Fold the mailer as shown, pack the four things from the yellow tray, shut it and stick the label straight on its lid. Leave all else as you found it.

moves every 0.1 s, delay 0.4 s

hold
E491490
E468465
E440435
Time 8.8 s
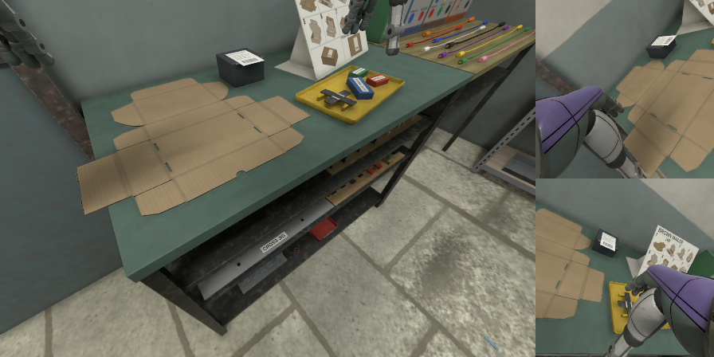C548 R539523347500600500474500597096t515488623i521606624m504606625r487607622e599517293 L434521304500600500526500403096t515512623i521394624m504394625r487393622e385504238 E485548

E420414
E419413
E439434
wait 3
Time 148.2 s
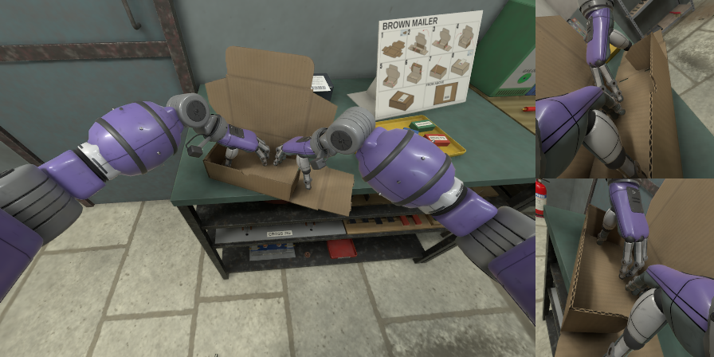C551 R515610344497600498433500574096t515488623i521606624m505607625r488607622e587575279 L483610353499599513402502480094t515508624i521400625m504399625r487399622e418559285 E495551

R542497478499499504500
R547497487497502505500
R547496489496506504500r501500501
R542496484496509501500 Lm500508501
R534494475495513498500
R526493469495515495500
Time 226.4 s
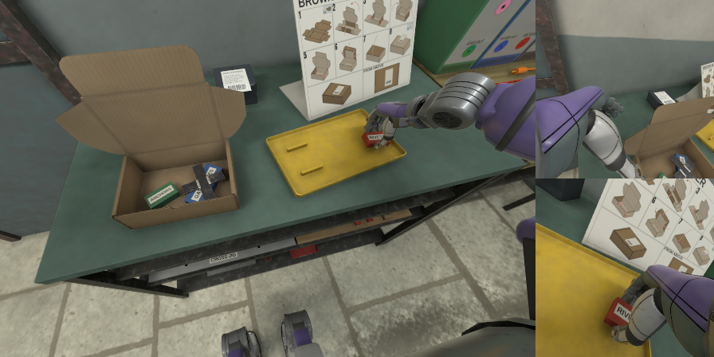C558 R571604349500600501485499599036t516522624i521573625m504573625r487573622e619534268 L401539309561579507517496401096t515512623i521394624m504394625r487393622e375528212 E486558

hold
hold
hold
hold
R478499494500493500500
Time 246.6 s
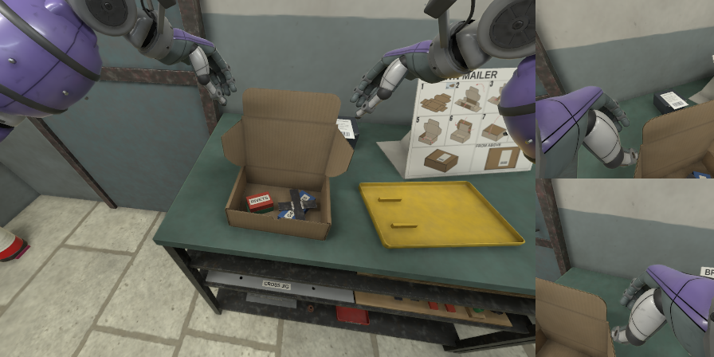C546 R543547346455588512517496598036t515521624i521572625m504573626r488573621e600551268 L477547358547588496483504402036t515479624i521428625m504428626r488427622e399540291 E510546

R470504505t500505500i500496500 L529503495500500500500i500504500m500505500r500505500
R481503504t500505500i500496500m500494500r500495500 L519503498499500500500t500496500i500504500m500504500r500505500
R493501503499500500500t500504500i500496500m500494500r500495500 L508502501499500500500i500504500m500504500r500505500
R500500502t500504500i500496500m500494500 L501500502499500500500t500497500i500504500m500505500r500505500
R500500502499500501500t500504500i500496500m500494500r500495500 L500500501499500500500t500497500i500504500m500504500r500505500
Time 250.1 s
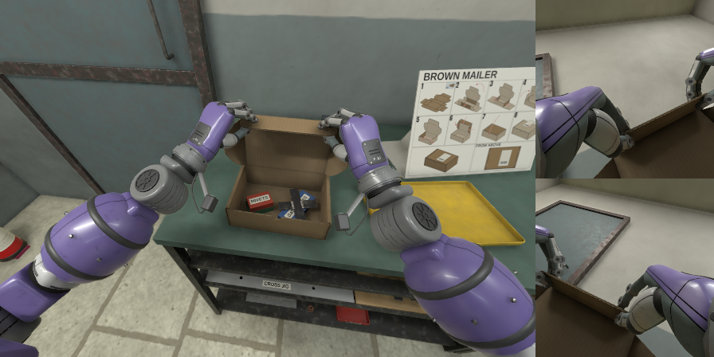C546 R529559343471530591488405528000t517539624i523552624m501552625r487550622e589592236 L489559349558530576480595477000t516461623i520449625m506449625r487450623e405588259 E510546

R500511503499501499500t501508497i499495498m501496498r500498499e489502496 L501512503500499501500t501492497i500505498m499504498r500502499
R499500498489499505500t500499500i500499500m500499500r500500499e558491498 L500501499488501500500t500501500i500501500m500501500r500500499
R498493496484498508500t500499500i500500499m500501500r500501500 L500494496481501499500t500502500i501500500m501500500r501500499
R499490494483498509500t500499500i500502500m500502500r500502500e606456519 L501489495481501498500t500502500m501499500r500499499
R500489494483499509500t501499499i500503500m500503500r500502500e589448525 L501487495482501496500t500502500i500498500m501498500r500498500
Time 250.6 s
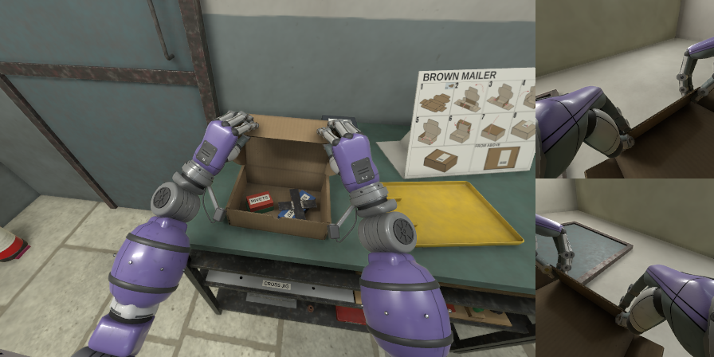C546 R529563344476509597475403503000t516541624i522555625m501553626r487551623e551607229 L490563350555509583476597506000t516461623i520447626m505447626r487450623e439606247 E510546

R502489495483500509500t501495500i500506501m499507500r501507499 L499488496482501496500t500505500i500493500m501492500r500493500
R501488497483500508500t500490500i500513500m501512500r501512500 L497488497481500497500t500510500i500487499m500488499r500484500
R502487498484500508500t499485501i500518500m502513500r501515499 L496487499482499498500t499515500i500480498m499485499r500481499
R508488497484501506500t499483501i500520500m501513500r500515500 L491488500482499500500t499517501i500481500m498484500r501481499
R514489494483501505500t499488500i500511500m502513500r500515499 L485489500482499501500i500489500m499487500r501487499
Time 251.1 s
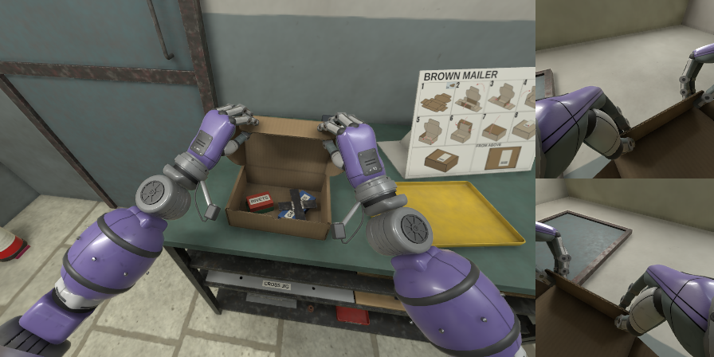C546 R528560341471526592486404523004t516537624i521556625m501555625r486553623e588593234 L490559347557527578478596483004t516464624i521445626m506446626r487448622e408592255 E510546

R518489493482500505500i500503500r500510500 L480490500481499502500t500505500i500496501m499493500r501493500
R518490494481500505500 L480491500481500502500t500501500
R517492497481499503500m501501500 L483492503482501503500
R515495501482498502500t500499500 L486494507482502504500
R513498506482496501500 L490497510483504505500
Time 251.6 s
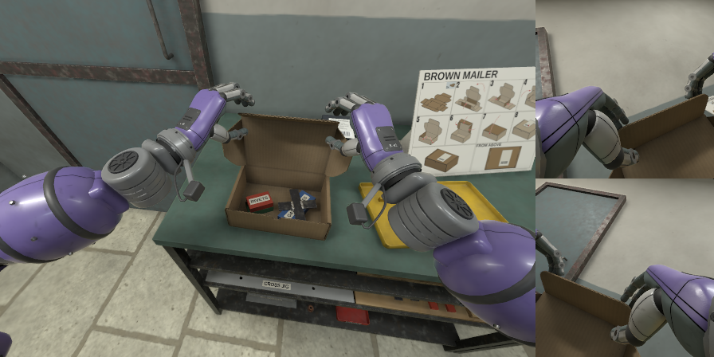C546 R531554338468548582498414550044t515518625i521580625m502574625r487574622e603576242 L486554346557548566481586453045t515484625i521422625m505424625r487423621e389563267 E510546

R511499510482495500500 L493499513483505505500
R509500513482494499500e506469512 L496500515483506506500
R507501514483493499500e502473514 L498501516484507506500
R507501515483493499500 L499501516485507506500
R507502515483493500500 L499502516484507507500
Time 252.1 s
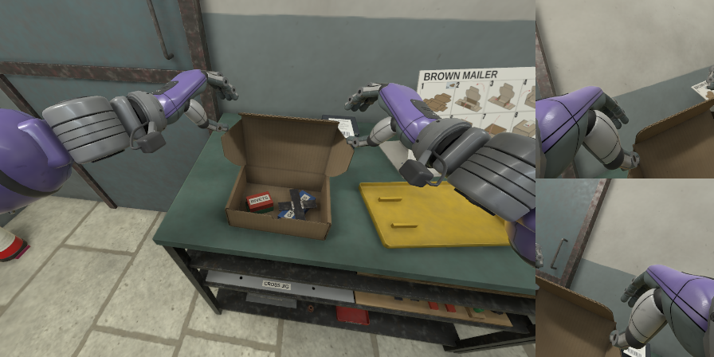C546 R539552337463570562500434575048t515515624i521578625m504579625r487579622e613557244 L478551347555570546475566429048t515485625i521421626m504422625r488421622e382543268 E510546

R506502515483493500500 L499502515484507507500
R507502515483493499500 L499501516484508507500e519493525
R506502514483492498500 L499503516485508507500
R505505513483492498500 L500504515485508507500
R503510512484492498500 L501510513486508508500
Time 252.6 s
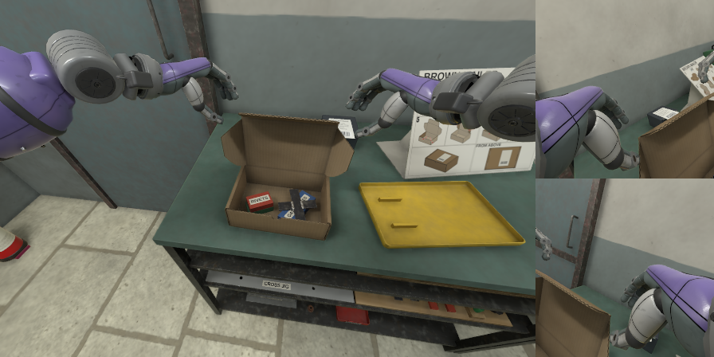C546 R543553343459585533490460591048t515515624i521578625m504579625r487579622e614545252 L476553355550585518461540417048t515485625i521421626m504422625r488421622e387537277 E510546

R502516511486491496500 L502515511488509509500
R498526507488489494500 L505527505490511510500
R494532503490489493500 L507533501493511510500
R495524500494493495500 L505525499496507506500
R498510500498497498500
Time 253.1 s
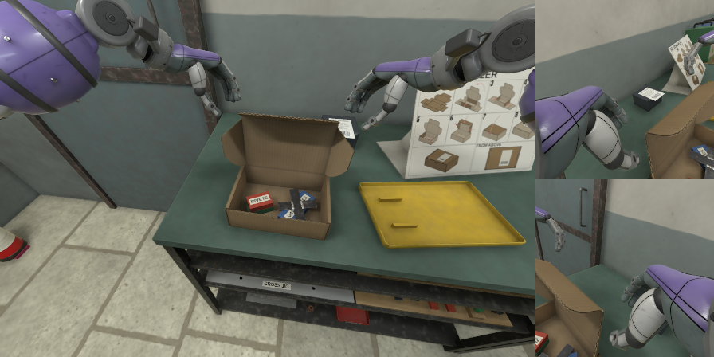C546 R546555349459591501476489596048t515515624i521578625m504579625r487579622e607540264 L475555361539591487445512417048t515485625i521421626m504422625r488421622e399534291 E510546

hold
hold
R496503495504500500500e506500494 L501503494504500500500
R491506491506499499500r500499500 L504506487506499499500t500498500i500501500r500501500
R485505487505499500500t500505500i500497500m500498500 L509505482505499498500t500499500m500501500
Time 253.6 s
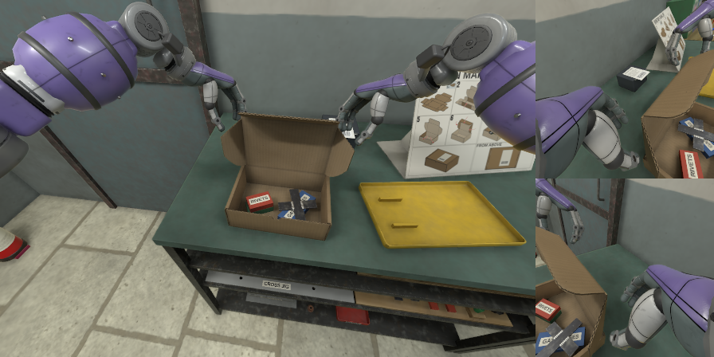C546 R545566350468593482462505592048t515515624i521578625m504579625r487579622e600541271 L477566362525593472434495425048t515485625i521421626m504422625r488421622e408536297 E510546

R481502488t500501500i500499500m500499500 L514502482i500501500
R480500492501500500500 L516500485501501500500
R480501494501500500500 L517501487501501500500t501500500
R482501496502502500500 L515501491502498499500e499497500
R485501496503505500500 L513501492502494499500
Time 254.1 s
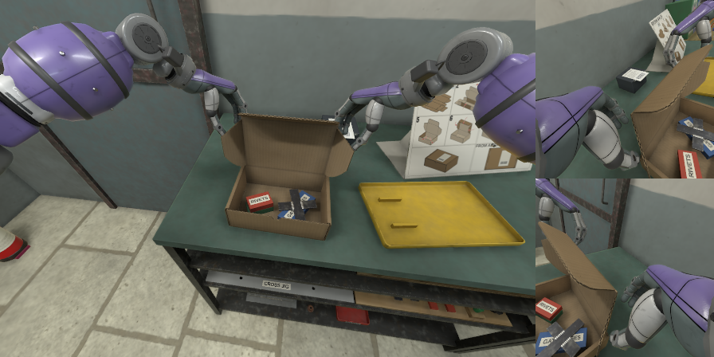C546 R541568347469594487461499592047t515516624i521578625m504578625r487578622e602542269 L479567358526594478434501424047t515484625i521422626m504422625r488422622e403537294 E510546

R490501493506506500500t502501500 L508502490506494498500t502499500
R494503488509505499500 L503503486509495497500t503499500
R496505485511505499500t503502500 L499504484511496497500
R496505484512504499500 L498505484511496497500t504498500
R496507484512502499500 L498507484512498497500
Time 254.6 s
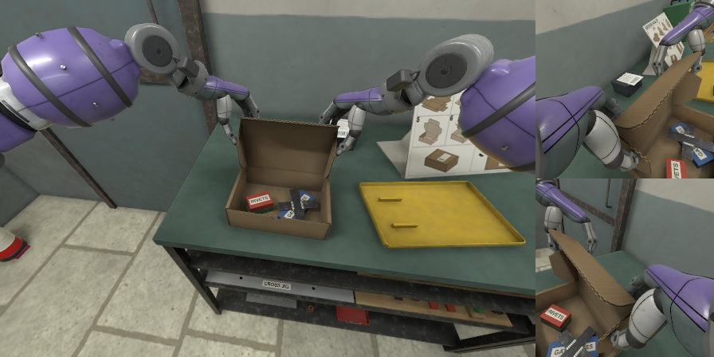C546 R532568344469595491464497593047t514515624i521577625m504577625r487578622e602543269 L486568352527595482437503423047t513485624i521422626m504423625r488422622e402537293 E510546

R497508485512499499500t503502501e511506482 L498508484511500497500
R497509485512498499500t504501501 L498508484512502497500
R498509485512498499500 L498508485512502497500t504500500
R498511485512497500500 L498510486511503497500
R498512486512496500500t503500500 L498511487511504497500
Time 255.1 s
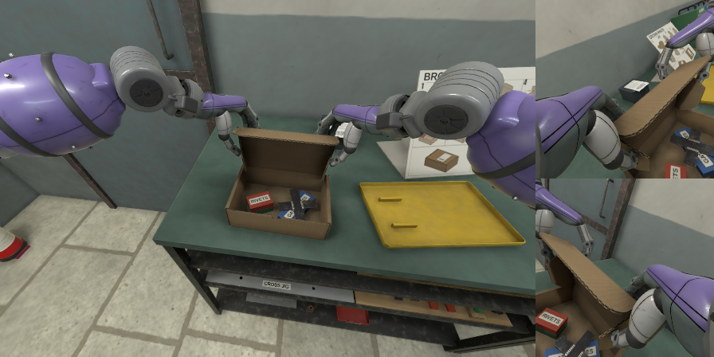C546 R530570338470595512471479593046t514516624i521577625m504577625r487578622e607547261 L486570345532595502443521421046t514483624i521422626m504423625r488422622e393539285 E510546

R498512487511495500500 L497512487511505497500t504500500
R498512488511495499500 L497512487511505497500t504500500
R499511489511497499500t502499500 L497511489510503498500
R499511490511498498500 L498511490510502498500
R498510491510499498500 L499510492511501499500
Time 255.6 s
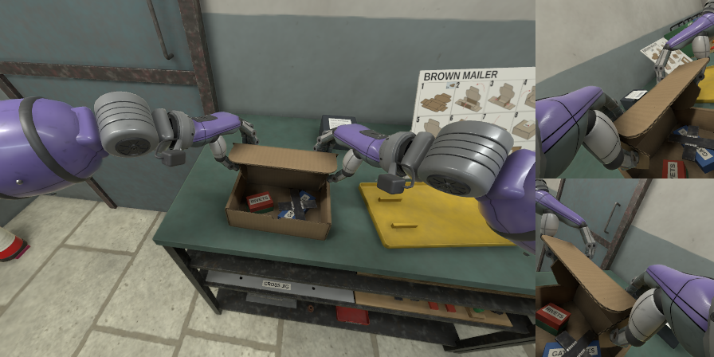C546 R529574331470590531466460585045t515517625i521577625m504577625r487578622e612551251 L485574338538590520441540430046t515483624i521422626m504423625r488422622e387542276 E510546

R499510492510499497500 L499510492511501499500
R500508494508497495500 L499507494509503502500
R501506496506495493500 L498506496508505505500
R501505497505495492500 L498504497507505506500t503500501i500501500
R501505497504494491500t502500499i499498500 L498505497506505507500
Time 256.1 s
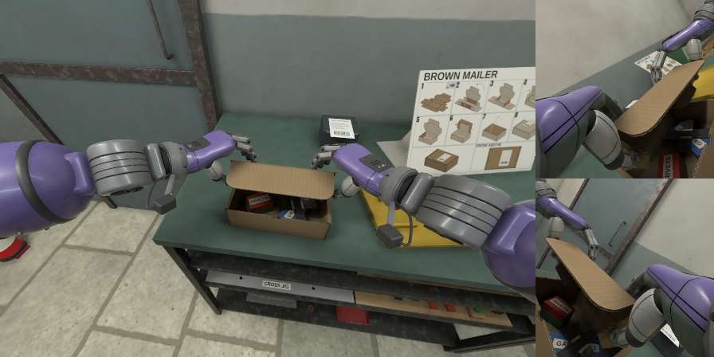C546 R528579326470584546460446574046t515517625i521578625m504577625r487578622e614558242 L484579333542584534439554443046t516484624i521422626m504423625r488422622e383546268 E510546

R502503498503493490500 L497503499505507508500t501499500
R503501500501493490500t501501499i500497500 L497501500504508510500i501503499
R503500500499493489500t500505500i500497500m500499500r500495500 L497499501503508511500t500497500
R502500500499493489500t499511499i500494499m500497499 L498499501503507510500t499495500i500504500m500501500r500505500
R502500500499495493500t499515498i500491499m500496499 L499499501502504506500t499489499i499506500m500503500
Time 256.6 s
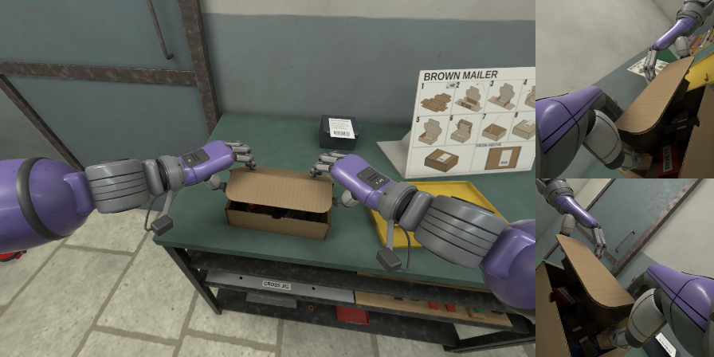C546 R529582324476581553448443564049t516515625i521579625m504577625r487578622e615558240 L483582331539581543431557456048t517485625i521421626m504423625r488422622e382546266 E510546

Rt499497501i500497500m500501500r500504500 Lt499484497i499510499m500504499
Rt499493501 Lt500491498i500507499m500502499
Rt499491501i500496500 Lt500494499m500502500r500503500
Rt500497500r500501500 L500500500t500499500i500506500r500504500
R500500500i500495500 Lt499500500i500504500
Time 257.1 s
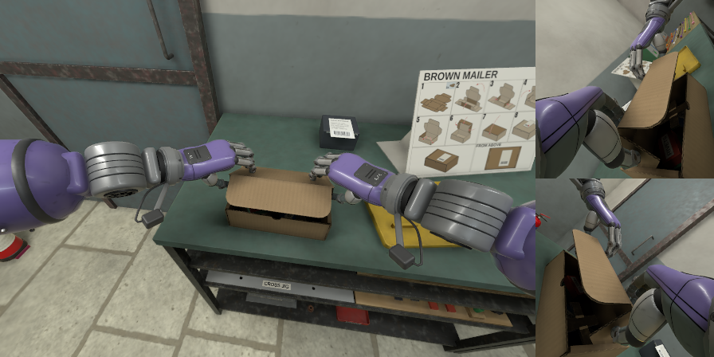C546 R530583324484584551432453556040t516523623i521579625m504575625r487573622e616551243 L482582332532584544418547468045t516482625i521421626m504424625r488425622e382540269 E510546

Ri500494500 Lt500501500
R499500500t500501500 Lm500499500
Ri500494499 Li500503499
Ri500494499
Li500502500
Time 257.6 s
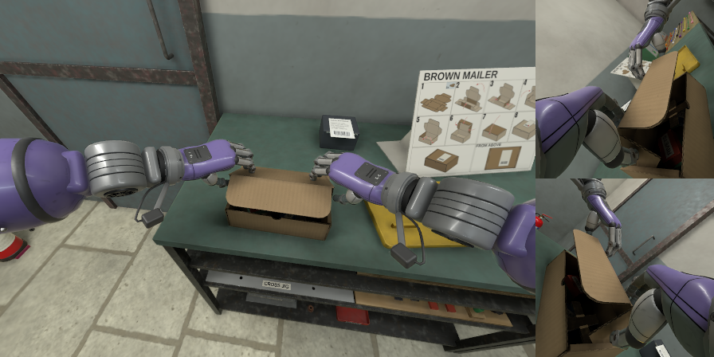C546 R530582324484585551432453556048t515515624i521580626m504577625r487578622e616551243 L482582332531584544418547468040t515480624i521422626m504427625r488430622e382540269 E510546

Lt500499500
R501500499 Lt500500501
R508490498
R517477497
R515463496499502501500i500498500 Lt500500499
R503458497497505502500i500503500
R491466497495509503500
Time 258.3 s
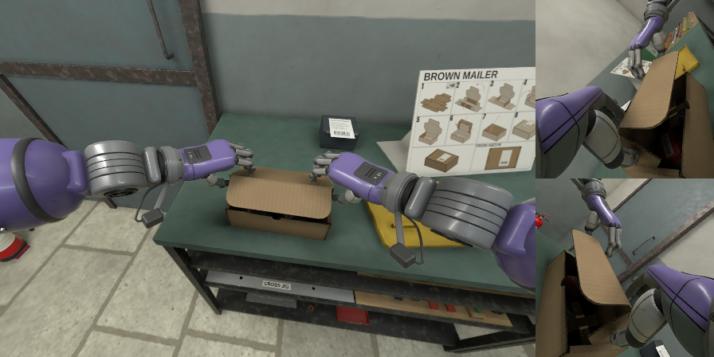C546 R530582324484585551432453556046t515516624i521578625m504577625r487578622e616551243 L482582332531584544418547468042t515481624i521422626m504427625r488430622e382540269 E510546

R484482497492513504500i500503500
R481494497491516504500
R480498497491517504500e482507535
R479500496491517505500e479506536
R479501496491517505500
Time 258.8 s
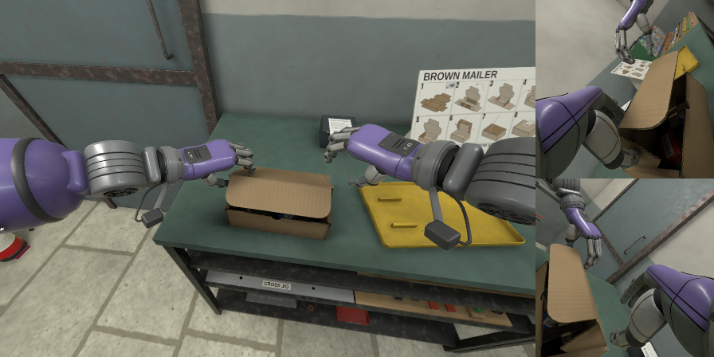C546 R533567322486586549437454562045t515516624i521576625m504577625r487578622e618542242 L482582332531584544418547468043t515482624i521422626m504427625r488430622e382540269 E510546

R479502496493517505500
R478502495494518504500
R477504495496519504500
R477504495498519504500
R477505495500519503500
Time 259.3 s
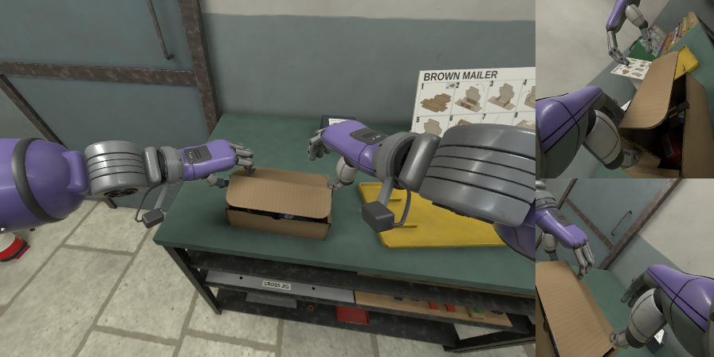C546 R523566320490592537462462584046t515516624i521577625m504577625r487578622e609546260 L482582332531584544418547468042t515482624i521422626m504426625r488430622e382540269 E510546

R477505494501520503500e451508531
R475509495501519503500e452504527
R474515496500517503500e457478528
R480520500497511502500e474464521 L493491501
R491521505492505501500e492471510 L483477502
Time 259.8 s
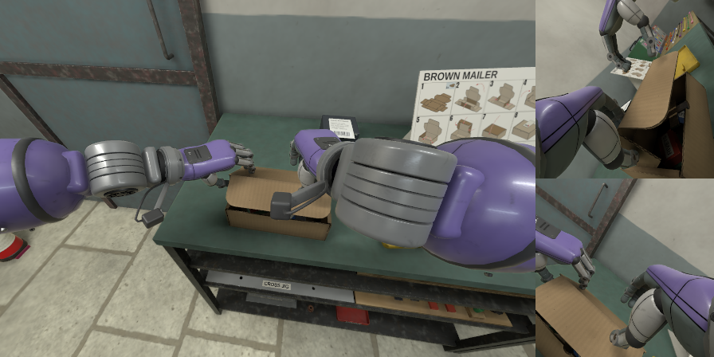C546 R512567317494594534494466594046t515516624i521577625m504577625r487578622e589552277 L482582332531584544418547468042t515482624i521422626m504426625r488430622e382540269 E510546

R497515505491501502500e502487502 L486464506498502501500t500502500i500501499m500496500r500492500
R500508502 L498460509496504503500i500499500
L507472509496505503500
L506488505
hold
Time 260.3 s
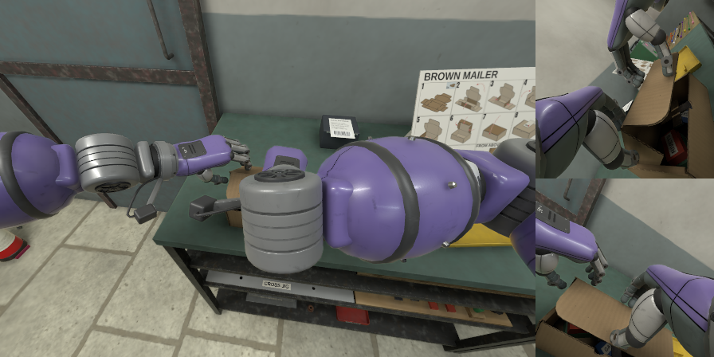C546 R502575316499595532518469593046t515516624i521577625m504577625r487578622e573543288 L479578332531584544418547468042t515482624i521423626m504426625r488430622e381537267 E510546

R500501500
Rm499499500
R500500500 L505502504498502502500
Re499495501 L515507513494507505500
R500501501 L525511521490511507500
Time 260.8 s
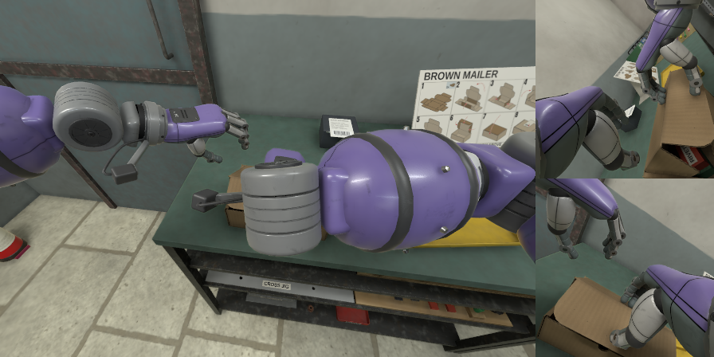C546 R502577317497596527519474595046t515516624i521577625m504578625r487578622e573542288 L479567335531587538415543470046t515483624i521422626m504423625r488423622e382532269 E510546

Rm500498500 L530514524488513508500
L532515525488514508500
L531516524488513508500
L531516524488513508500
Rm501499501 L531516525489513509500
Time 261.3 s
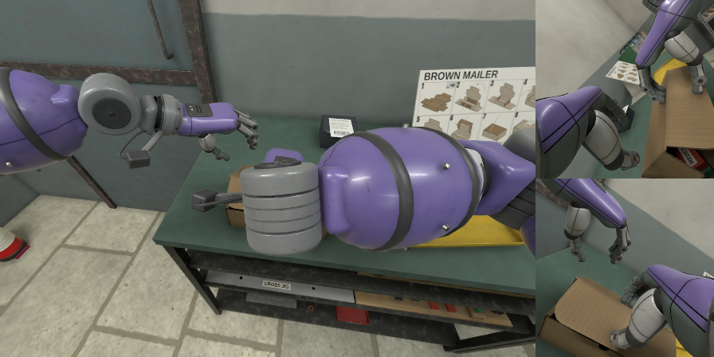C546 R502576317498596527518474595047t515516624i521577625m503578625r487578622e573541289 L484570339528591529410536475046t515483624i521422626m504423625r488423622e387532279 E510546

L531519525489513509500
L528522524489512508500
L525529520491510507500e569509520
L516541514495506504500e551515510
R500502500502500499500m500500499e498496501 L506548505498502502500e527520502
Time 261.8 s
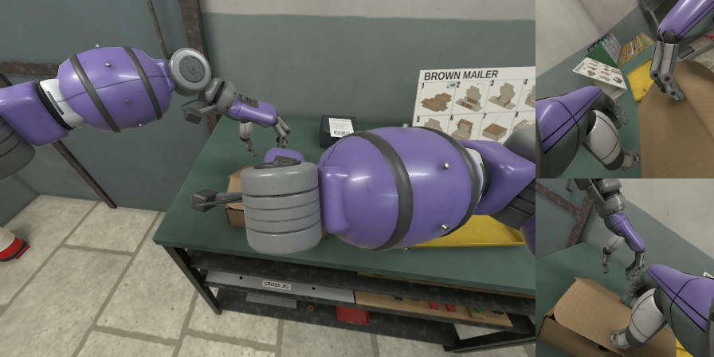C546 R502576317498596527518473595046t515516624i521577625m504577625r487578622e573541289 L500578350518598502402518492046t515484624i521422626m504423625r488423622e413535301 E510546

R500506502509501498500e495494503 L498539496
R500509505514501497500e494497503 L497521491
R501511509512501498500e496501502 L498509493501500500500
R503512513507500499500m500501500
R504512517501500500500t501502500 L500502499t502501501
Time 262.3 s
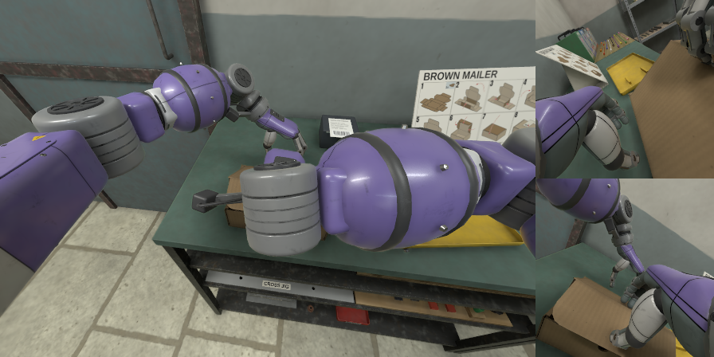C546 R502577317498596528518473594046t515516624i521577625m505577626r487578622e573540289 L510596358508599486401509506046t515484624i521422626m504423625r488423622e441542309 E510546

R503512517497500501500t501503500m499501501
R502514512498500500500
R501516505502500500500t501504500 Lt503501500
R500518497507501499500t501505500
R499517493508501499500 Lt504501500
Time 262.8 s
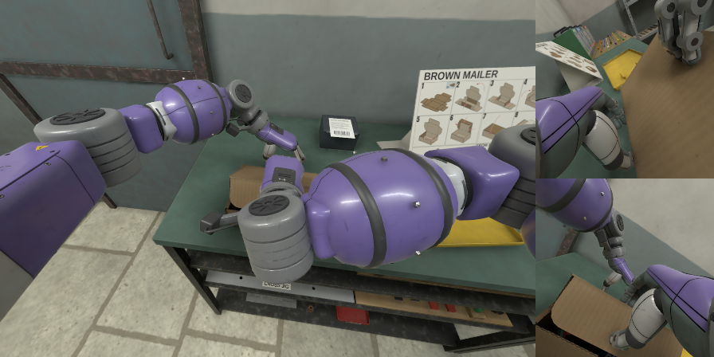C546 R503582322501590543518458589048t515514624i521577625m504577625r487578622e572540289 L509600355508599487401509506046t513483624i521423626m504423625r488423622e438545308 E510546

R498511495500500500500t501506500e497505500
R499506500491499501500e504498499 Lt504501501i501501500
R499503503486499503500t501508499m501496499e508495498 Lt504501501
R499505503485499503500t501510499 Lt505501500
R499505503485499503500t501511499i500499501m501494500 Lt505501500
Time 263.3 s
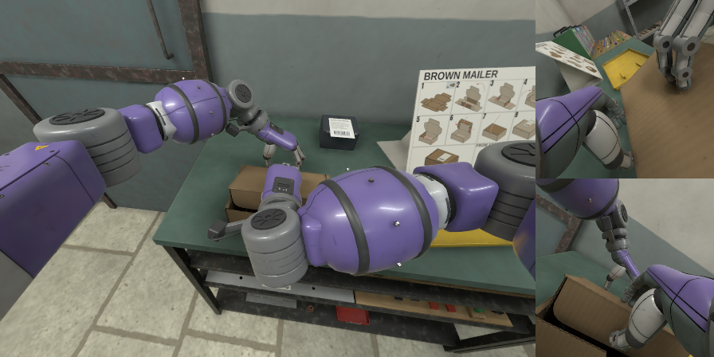C546 R503589324502588547519453587050t515514625i521577625m504579626r487578622e571545289 L509600355508599487401509506046t513483624i521422626m504423625r488423622e438545308 E510546

R499505502484498503500t501512499
R499505501484498504500t501513499m501494501 Lt505501500
R499506501483499504500t501514498i500501500
R499509502481499504500t501515498m501493501e505498498 Li500500499
R499511502480498504500t501515498e505498498 Lt506501501
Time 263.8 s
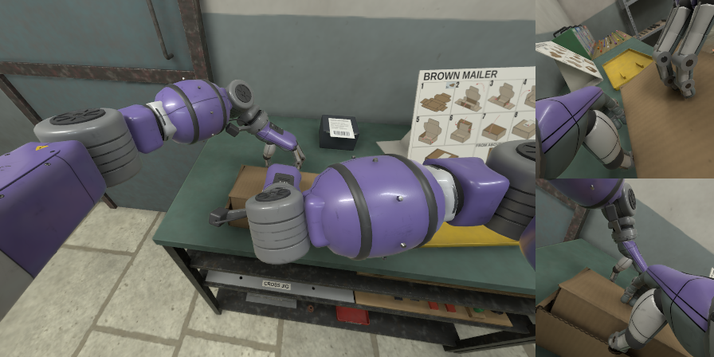C546 R503591323499595530519471594052t515511625i521577625m503580624r487578622e574544288 L509601355508599488401509506046t514484624i521423626m504423625r488423622e438545308 E510546

R499511501485498504500t501516498
R499508501490499503500t500510499m501495501 L500498501
R499505499t499495501 L501487506t504500500
R499503497t499491501m501500501 L501476508i500500501
R499495497t499491501m501501501 L500468504t501500500
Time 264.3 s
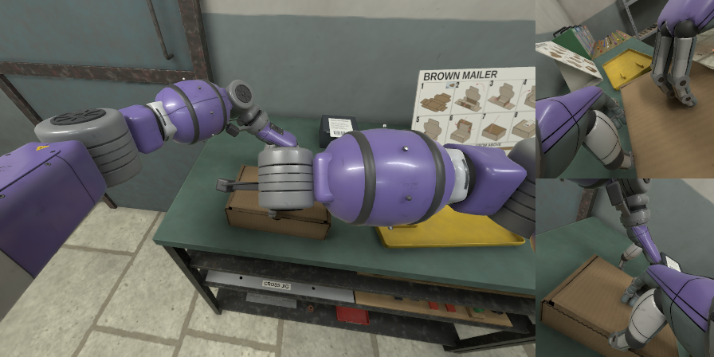C546 R503593323494600503517498598045t516517624i521577626m504577625r487578622e576543287 L509601355508599488401509506046t514484624i521423625m504423625r488423622e439545308 E510546

R499487498m500502501 L499469498t497500500
R499480499m500502500 L499468495t496500500
R500481499m499503500 L499474495e491484500
R500488500 L499485497
hold
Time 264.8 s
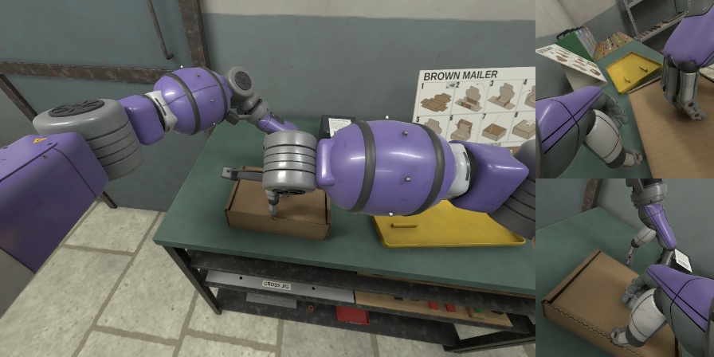C546 R503594323492600495517506598042t515519624i521577626m505574626r487578622e577543287 L510593357508599487401509506047t520484625i521423625m504423625r488423622e440541309 E510546

L500500500
hold
hold
hold
hold
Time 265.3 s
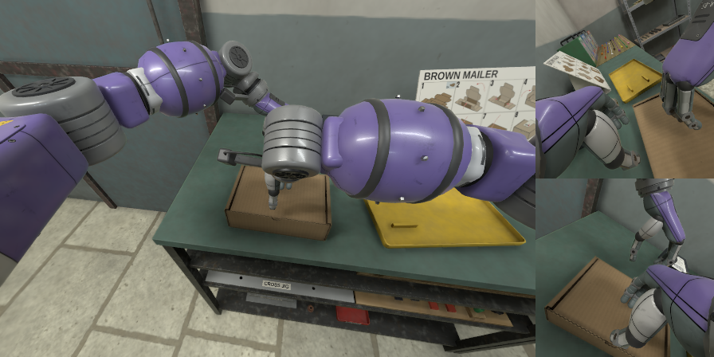C546 R502586323492600494516507598046t515517624i521577626m504577626r487578622e577539287 L509582355508599487401509506046t516484625i521423626m504423625r488423622e436535309 E510546

R499500499
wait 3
R520495504506499499500t500504500i500495500m500495500r500496500 L495497495501496502500t499496500i500504500m500503500r500504500
R539490508512498498500t500505500i500494500m500494500r500495500e538491481 L491493491502491503500t499495500i500505500m500505500r500505500
R550487513515497498500t500505500i500494500m500494500r500495500e548491473 L488490488503489503500t499495500i500505500r500505500
R547489516515496498500t500505500i500494500m500494500r500494500e543495471 L488491487503489502500t500496499m500501500
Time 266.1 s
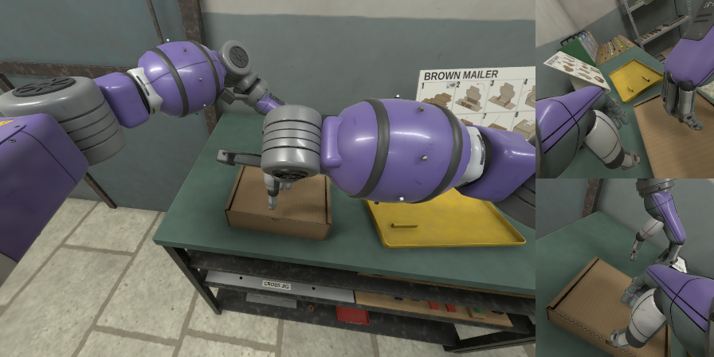C546 R502586322492600494516507598046t515517624i521577626m504577626r487578622e577539287 L509582355508599487401509506046t516484625i521423626m504423625r488423622e436535309 E510546

R543491523515496498500t500504500r500495500e536498472 L487492488503489503500t501487497i500507498m500503499
R540491529516497498500t500504500r500496500e530499474 L487491488503489503500t500497499i500502499m500501500
R536492534516497498500t501505499i500496499m500498499e522502478 L489491487503490503500t501492499i500505499m500503500
R532494537515497498500t500502500i500500499m500500499e517503482 L489492487503490502500t500506502i500496501m500500501
R530494539515496498500i500501500e513504485 L488491488503490502500
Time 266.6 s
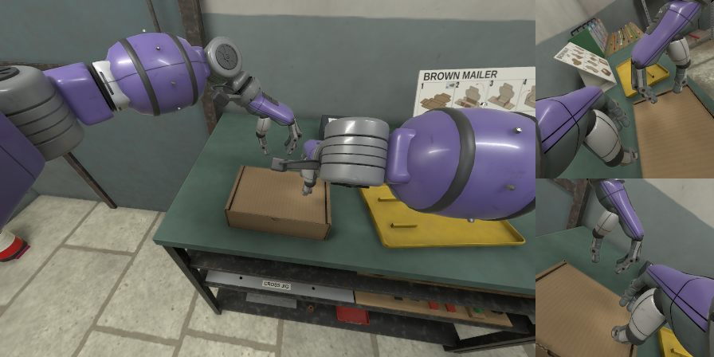C546 R522582329494599515511485598031t515523624i521569626m504569626r487571622e593537278 L504579351505600493401504490035t515478624i521429625m504427625r488428622e424532306 E510546

R529495539515496498500m500501500e509507488 L488493489502490503500i500496501
R530495541516497498500e507508490 L493495493
R529495541516497499500e504509493
R529496542516497499500e501511496 L500501500500500500500
R528495541515497499500
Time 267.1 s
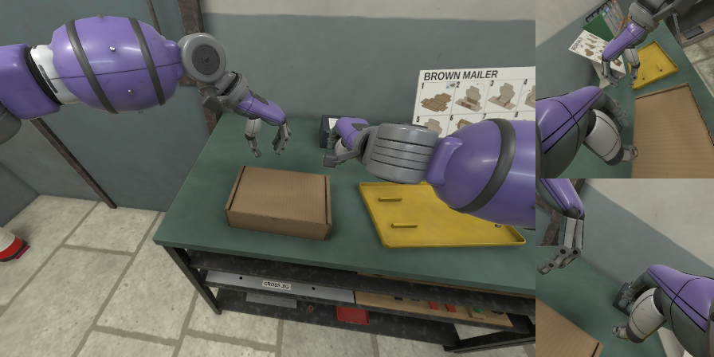C546 R539577349496591541504459591026t515527624i521567625m504567625r487568622e604537267 L498574344501600499404501472033t515476625i521429625m504429625r488428622e413525300 E510546

R528494541516497498500
R527495539515497498500
R517498525510498499500
R507499510
hold
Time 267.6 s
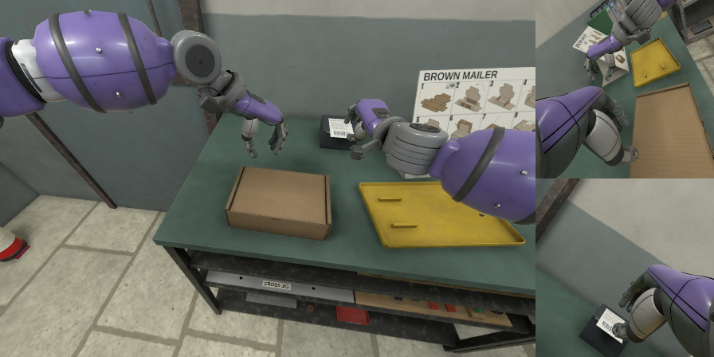C546 R554574371496577563498436577026t515526624i521568625m504567625r487568622e606542264 L497574343500600500405500468034t515477625i521428625m504429625r488428622e410523299 E510546

hold
hold
hold
E492498
E468492
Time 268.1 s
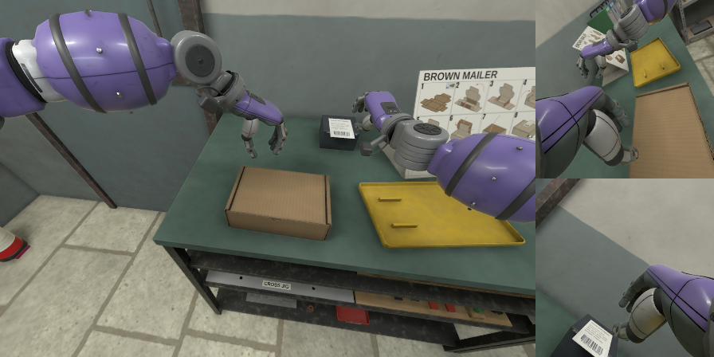C546 R560573379495569572495428569026t515526624i521568625m504567625r487568622e604548265 L497574343500600500405500468034t515477625i521428625m504429625r488428622e410523299 E510546

E435483
E403475
E387470
E391471
E415477
hold
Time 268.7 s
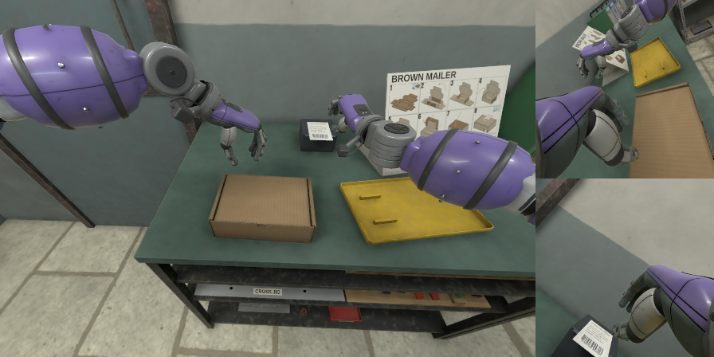C544 R538574386485569570485428568026t515526624i521568625m504567625r487568622e598549280 L480574341500600500411500455034t515477625i521428625m504429625r488428622e401524285 E501544

hold
hold
hold
hold
hold
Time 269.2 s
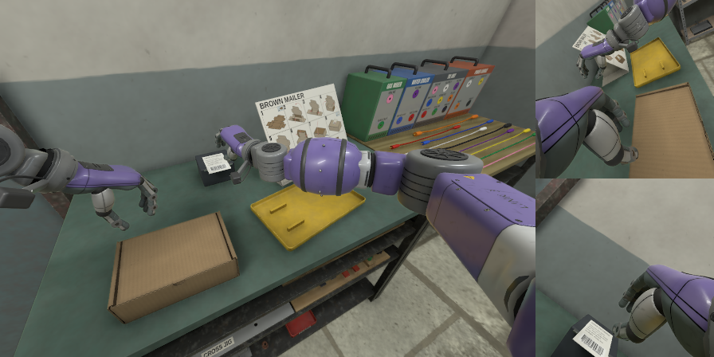C537 R464577386455569556457428554026t515526624i521568625m504567625r487568622e565551317 L432577320500600500440500420034t515477625i521428625m504429625r488428622e386526234 E475537

hold
R499517501502500502500
R498533503503500503500e493530493
R497545503504500503500e490538490
R496540504505500504500e487537488
R494536506504501503500
R492526510503501502500
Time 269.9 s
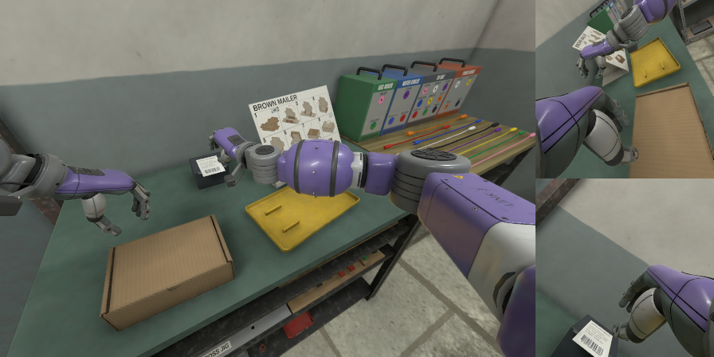C537 R461578386453568556456427552026t515526624i521568625m504567625r487568622e563553318 L431577319500600500441500419034t515477625i521428625m504429625r488428622e386526233 E474537

R490516512
R489509514
R488503514500500501500
R489502513
R494501508500500500500
